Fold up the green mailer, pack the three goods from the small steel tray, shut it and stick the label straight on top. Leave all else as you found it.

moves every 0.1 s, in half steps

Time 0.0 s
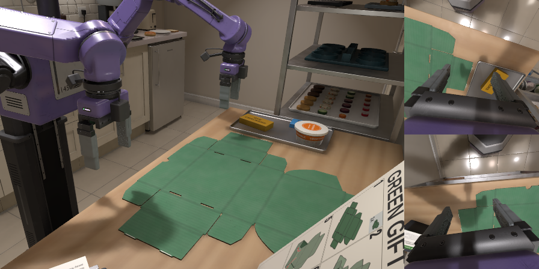C525 R455577392500600500539500592094e372510380 L525580489500600500539500592094e459496533

hold
R500496500 L500496500
R500486500e500486500 L500484500e500486500
R500468500e500468500 L500468500e500468500
R500452500e500452500 L500452500e500452500
R498438501e498442501 L498438501e498444501
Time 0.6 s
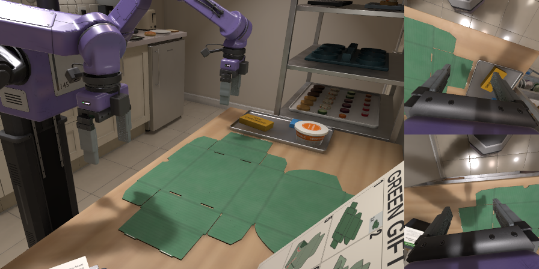C525 R455574392500600500539500592094e372506380 L525577489500600500539500592094e459492533

R498432501e499440503 L498432501e497442502
R500436500e499442503 L500436500e498442501
R500442500e500444500 L500442500e500444500
R500444500e500444500 L500444500e500444500
R500446500e500444500 L500446500e500444500
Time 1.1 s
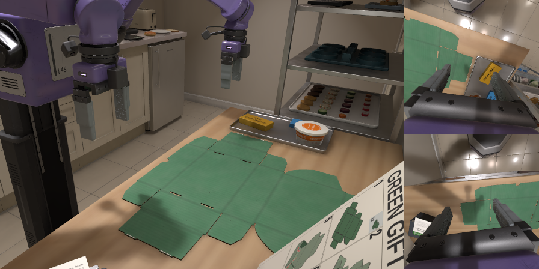C525 R454560392500600500539500592094e372494380 L525563489500600500539500592094e459480533

R500446500e500444500 L500446500e500444500
R500446500e500444500 L500446500e500444500
R500444500e500444500 L500444500e500444500
R500450500e502446499 L500450500e502446499
R500460500e502454496 L500460500e503452498
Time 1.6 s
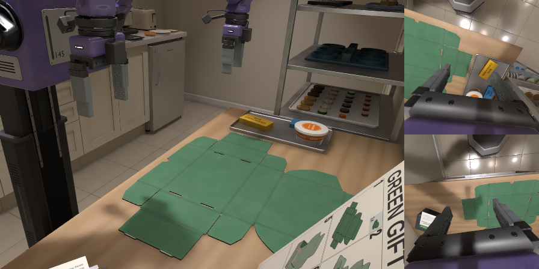C525 R455549392500600500539500592094e372483380 L525552489500600500539500592094e459469533

hold
hold
hold
hold
hold
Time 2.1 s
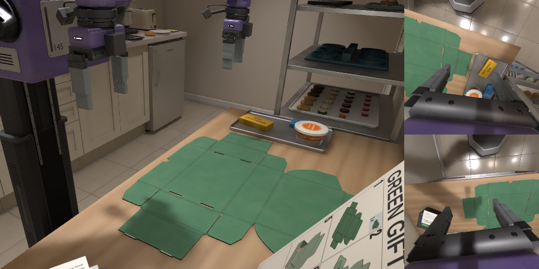C525 R455546392500600500539500592094e372479380 L525549489500600500539500592094e459465533

R502498506502502499500
R505502516505504497500
R511506531511508495500
R520510549517514493500
R528512568526520492500
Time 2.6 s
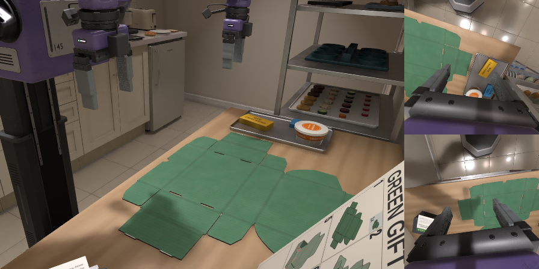C525 R456547396502600505542495590094e373479380 L525549489500600500539500592094e459465533

R535512587534526490500
R540512605543534489500
R546506621550540489500e519516492
R552500633558548490500e522520490
R557492642565554493500e525522491
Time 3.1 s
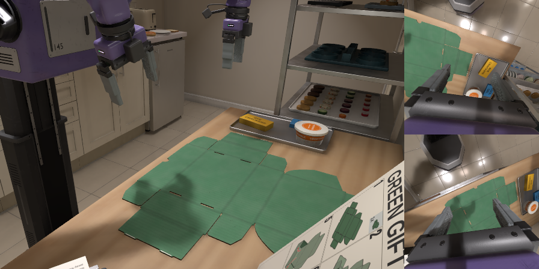C525 R466549420515592535564464568094e378481379 L525549489500600500539500592094e459465533

R561482647573562498500e525524491
R565470646579568503500e528526491
R569460641585574509500e531528492
R571452630589578516500e531530492
R573448615594584522500e531532492
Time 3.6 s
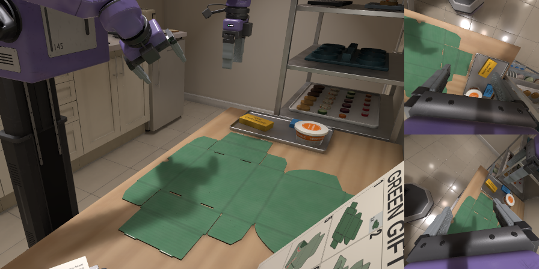C525 R478544447535568565584446511094e384485378 L525549489500600500539500592094e459465533

R573448593599588531500e531536492
R573452571602590538500e532542491
R573462545602592546500e532546491
R570474523601594551500
R563490502601594556500
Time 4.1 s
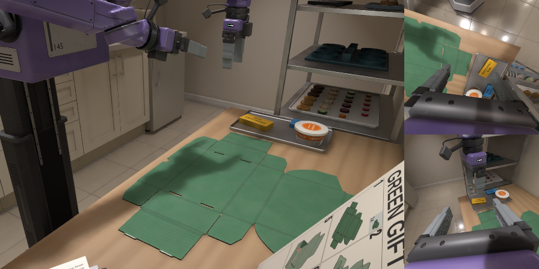C525 R494535462569532565569498428094e392492377 L525549489500600500539500592094e459465533

R553510482598596558500
R539532465596596562500
R522554454589596563500
R503572450585594564500
R483586449578594564500
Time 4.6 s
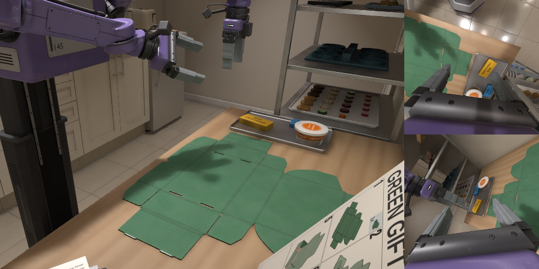C525 R501541455588533535508562422094e397502377 L525549489500600500539500592094e459465533

R464594452572592563500e524546503
R447598456565590563500e520544501
R430600462557586561500e517542501
R417596468548580559500e518538505
R410588476541574555500e516536506
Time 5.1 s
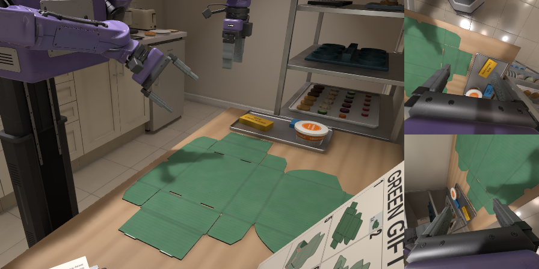C525 R489562446576565501437575478094e401510377 L525549489500600500539500592094e459465533

R406578481534568552500e513530506
R406568488526562547500e512530504 Le500502500
R410556490521556543500e512524507
R419546493515548538500e511526505
R430534496512538533500e507522503
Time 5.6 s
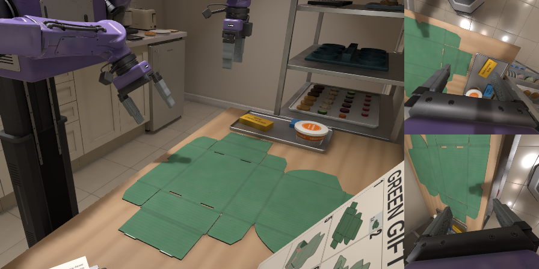C525 R471575444551585488417552520094e403516377 L525549489500600500539500592094e459464532

R441526498508530526500
R457518500505522518500
R474510500502514511500
hold
hold
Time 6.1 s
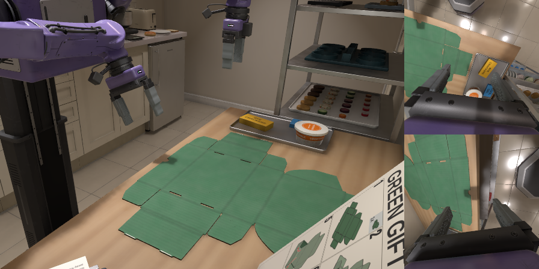C525 R464578444540590485415543532094e404518378 L525549489500600500539500592094e459464533

hold
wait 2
L498502494497498499500
L495510482494494502500
L490520463485486503500
L484530443477478505500e514512503
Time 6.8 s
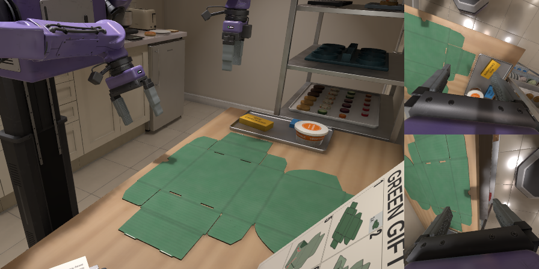C525 R464578444540590485415543532094e404518378 L524551485499600495535505594094e460465532

L477538424469470508500e519516507
L471542404463462513500e524520508
L465544389456452517500e527524509
L460542373450442523500e530528509
L458536363445430529500e534532511
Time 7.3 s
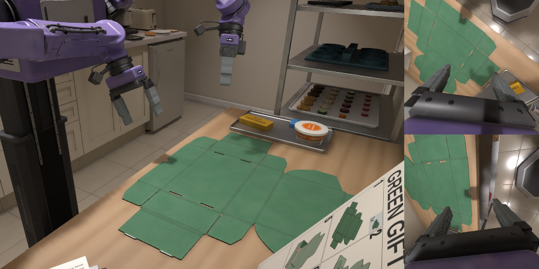C525 R464578444540590485415543532094e404518378 L518560464495594467503533594094e465469533

L457526358442420536500e537534512
L460516359441410546500e539538515
L464506366440402554500e540542517
L474498376441394563500e541548519
L482492392445388572500e542552520
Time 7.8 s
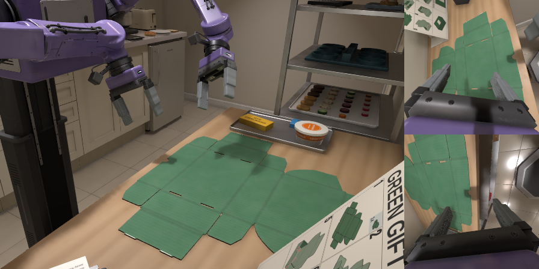C525 R464578444540590485415543532094e404518378 L510562436501572430434553554094e472477535

L493490413447382580500
L502494437450378588500
L509500463454374595500e540562529
L512510490459372598500e539564530
L509522513464372602500
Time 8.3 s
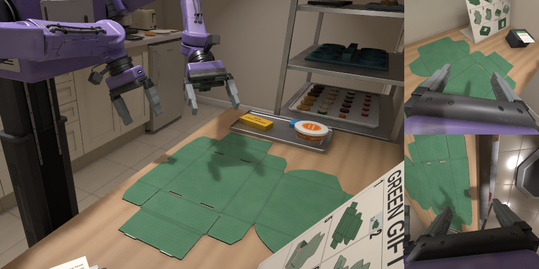C525 R464578444540590485415543532094e404518378 L511562426529556422406499465094e480488539

L501532535470372601500
L491542556477374599500e527564530
L478548572484378596500e523562531
L465552585489382593500e521564532
L451550592496386589500e516556528
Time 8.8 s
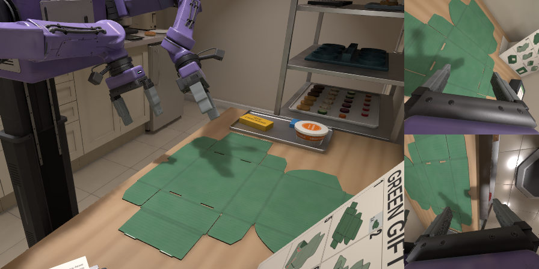C525 R464578444540590485415543532094e404518378 L509570437544571444475449417094e485501546

L437544597503390582500e513552527
L426538599509398576500e510550527
L421530595515406569500e508548523
L419520592517414563500e505538523
L420512586520424556500e503532519
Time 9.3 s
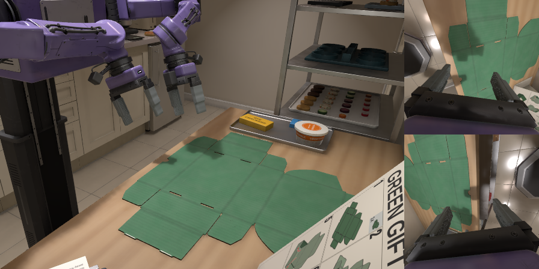C525 R464578444540590485415543532094e404518378 L493578458526594478566467432094e487511552

L425504578520434549500e502530518
L432498568520444542500e502530518
L440494558519454533500e501526516
L451492546518464527500e500518512
L463494534513474520500e500514507
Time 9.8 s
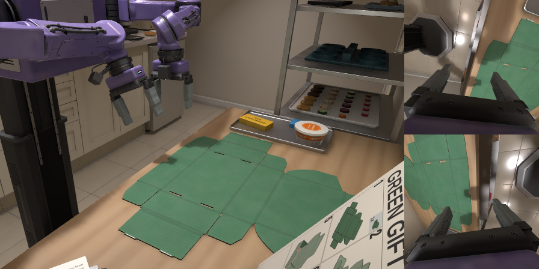C525 R464578444540590485415543532094e404518378 L480577471504600496591495459094e488517556

L477494523509482513500
hold
hold
hold
hold
hold
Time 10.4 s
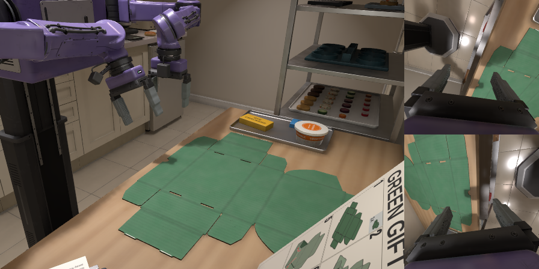C525 R464578444540590485415543532094e404518378 L478577473500600500594500465094e488518556

B507500492
B522500478
R502502496 B537499463
L511506491 B543498456
R508506490 L508506490 B539498459
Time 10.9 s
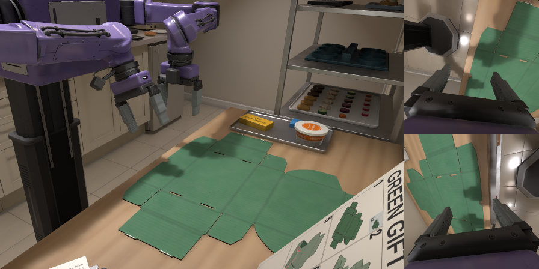C525 R471578427538591481419542541094e403518370 L488577455500600499589500454094e504518540

L498500497 B527499474
hold
L487492513499500498500
R488492515
hold
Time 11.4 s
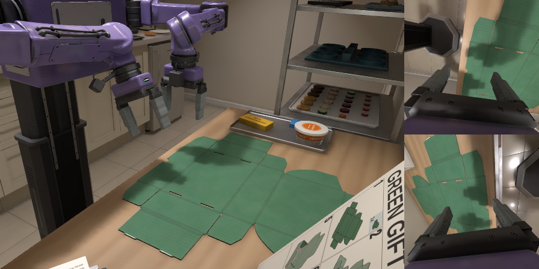C525 R471577424538590479421543543094e403518366 L489576451500600499588499452094e511518531

R507504493501500502500
hold
hold
R496496505
hold
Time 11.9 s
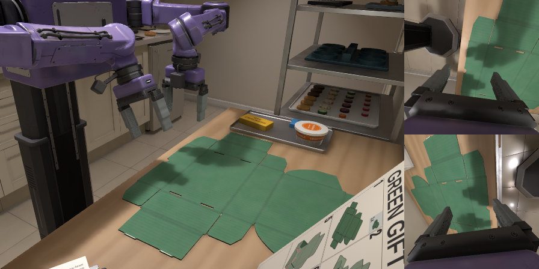C525 R472578423537591480420542544094e403518366 L490577450500600500588500452094e511518531

hold
hold
R502514499496500493500 L505516497
R498524504492500484483 L507532496
R494542509484500472500 L510554493499500498500
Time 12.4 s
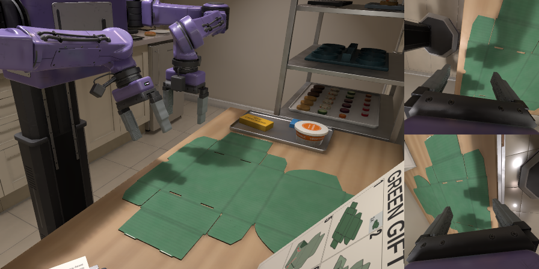C525 R472580423541588477423547542078e404519366 L491579450500600500588500452094e511519531

R490554511480500463460e515534509 L513572491e498522494
R487566513471502449468e536542519 L517582489498500497500e497540492
R483566518467500438465e560548537 L518584488
R479556523465500437500e572550544 L515574490
R479538526472498442500e564554546 L514560493
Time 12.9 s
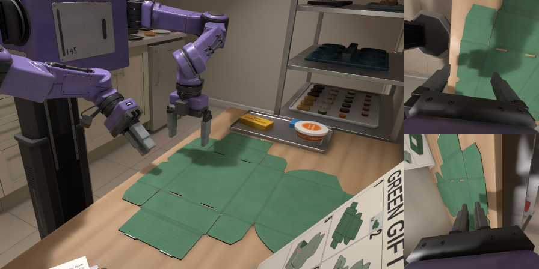C525 R470591425566565462443576531017e411527371 L494594447501600499588499452094e511526529

R484522520482498462500e542544535 L508538497499500498500
Re520526520
hold
hold
R500500500499500498500 L500500500
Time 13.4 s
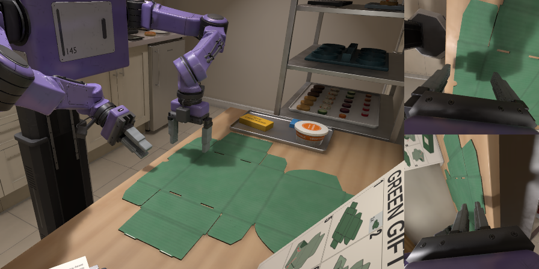C525 R468594428576549458457587524017e417532375 L495599447502600499588498452094e510529529

hold
hold
hold
R499504498498500497500e499510503 L500510500
R498506501496500493500e501518504 L498520501
R498510501495500492500e500524507 L498530501499502498500
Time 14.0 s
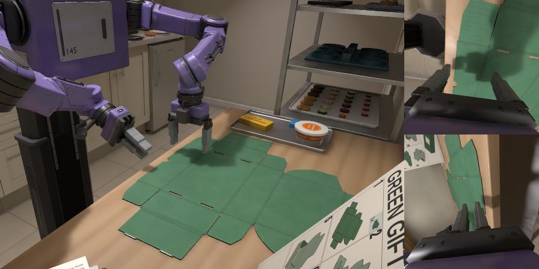C525 R468594428577548458458588523017e417533375 L495599447502600499588498452094e510529528

R498510501493500490500e500526507 L498532501
L500530500
L500524500500500500500
L500518500
L498514501
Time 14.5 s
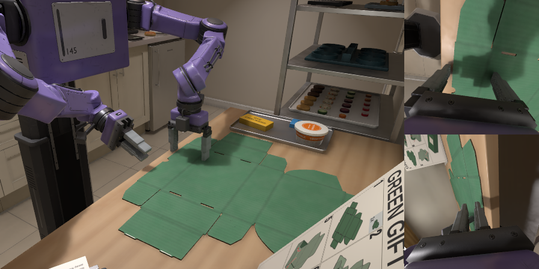C525 R468596428579543456463590520017e417537376 L495606447502600499587497451094e510532528

hold
hold
hold
L500506500500500500497
hold
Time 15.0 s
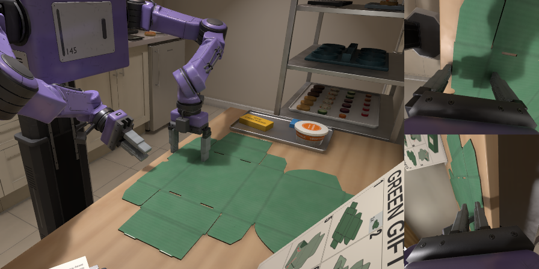C525 R468596428579543456463591520017e417537376 L495606447503600498587497451091e510532528

L498506501500500500497
hold
L498506501500500500497
hold
L500506500500500500497
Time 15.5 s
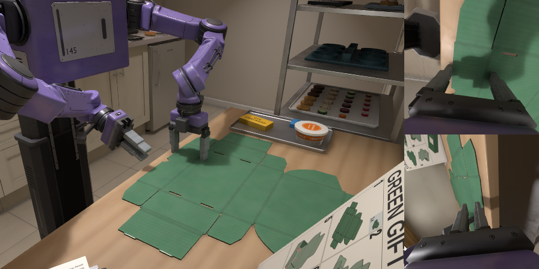C525 R467596428579542456463591520017e417537376 L495606447503600498587497451084e510532528

hold
L502506499500500500497
hold
L502508499
L502512499
L502516499501500502497
hold
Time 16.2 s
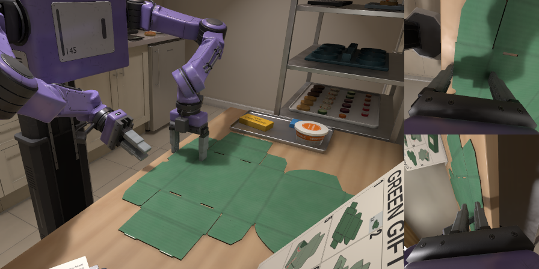C525 R467596428579542456463591520017e417537376 L495606447503600498587497451081e510532528

R503502498 L503516501503500505497
L503514501507500510500
L503510501511500517500
L503506501515500526500
L504504499519500533500
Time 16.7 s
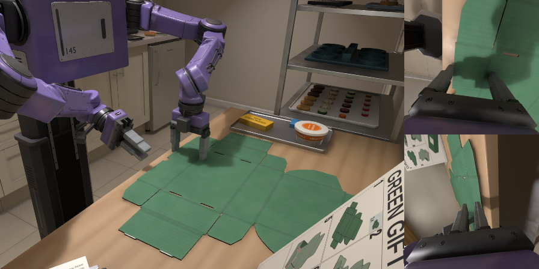C525 R467596428579542456463591520017e417537376 L495605447497600502587504451081e509532527

L504500499522500538500
L504500499524500540500
L506500498522500538497
L505502497519498533500
L503506498513498523497
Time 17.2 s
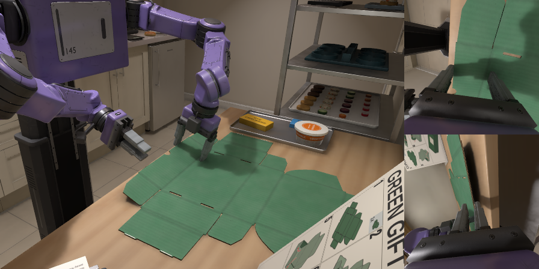C525 R467596428579542456463591520017e417537376 L495603447474596515583530453079e508532520

hold
L501514502504500507497
L501514502
hold
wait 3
R528514484e475522490
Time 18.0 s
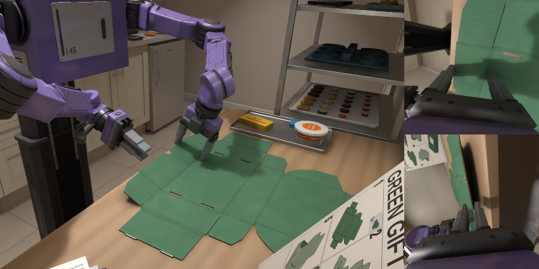C525 R467596428579542456463591520017e417537376 L495602447471594516582533454078e508532519

R551526471e454540485
R561532465e444550484
R554528469e452544489
R535518480e467530493
R518510488
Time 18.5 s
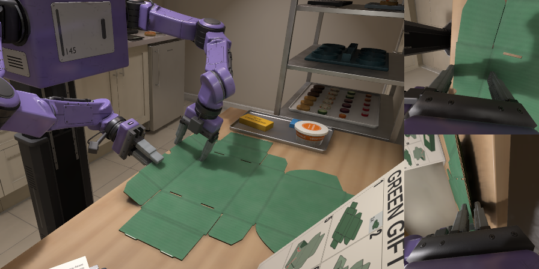C525 R477600423579542456463591520017e409545374 L495602447471594516582533454078e508532519

hold
R505502497500500500483
hold
hold
L501514502
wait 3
R504502499
R506502498
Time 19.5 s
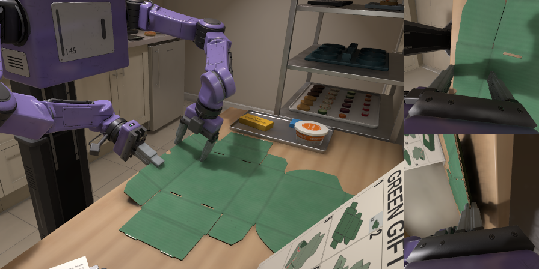C525 R477601422579542456463591520003e408545374 L495602447471594516582533454078e508532519

R509502499
hold
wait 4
L501500502503500505508
L503482501502500503500
L516448502497508499500
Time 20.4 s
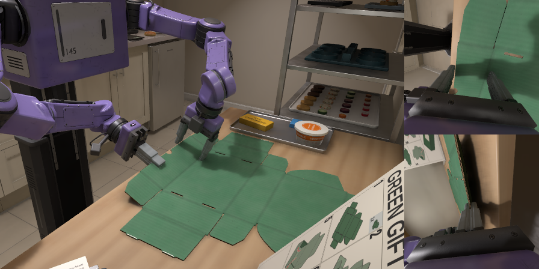C525 R478601422579542456463591520003e408545374 L496601447470594517582534454075e508531519

R502504499 L537414502488518493508
R496502501 L574410504473538477500
R491500501503498501500e482506495 L610428504458558465492
R493496500504500499500e478508493 L636448504450570456500
R497492499508500497500 L649456500445576452492
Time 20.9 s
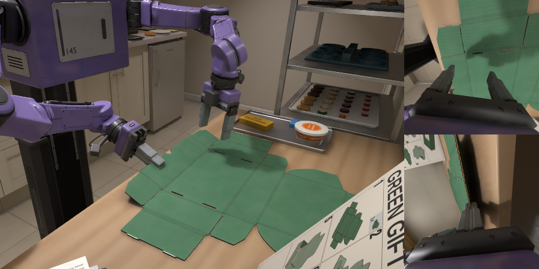C525 R478601422580541457464591520003e406546373 L511587447489599503569510428075e511521529

R499490498511500498500 L652458498444578451500
R499488498512500497500e472504490 L649456498441580450491
R498486497511500495500e467510490 L645460498440580453500
R496488498511500495500e466512491 L635472502439580459494
R498490497511500495500 L617496507439578473500
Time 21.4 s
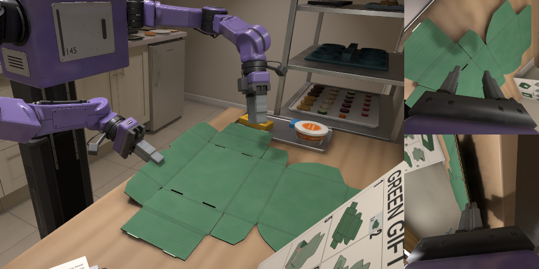C525 R477598422581542460467591526003e401547372 L543579447510590457509456411052e511522548

R499492498 L600522513441578486500
R500494500506502498500 L579546515444574499500
R500498500 L561564513447570506500
L542572501453560509500
L517570479467540508497
